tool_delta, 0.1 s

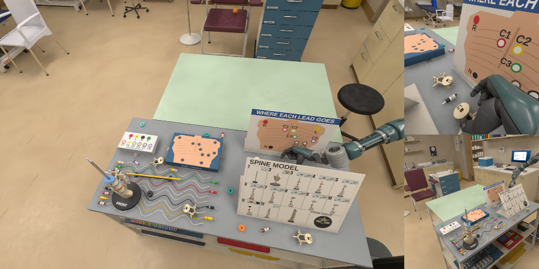R 367 898 457, -48 86 -17, -32 1 95, 32, tips 15 15 124, 15 79 125, 6 44 75, -10 40 66, -22 39 60. Base. Camera 969, -4 82 58, 100 5 0

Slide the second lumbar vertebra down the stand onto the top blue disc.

R499500504t500500500m500500500r500500500l500500500 B500500500
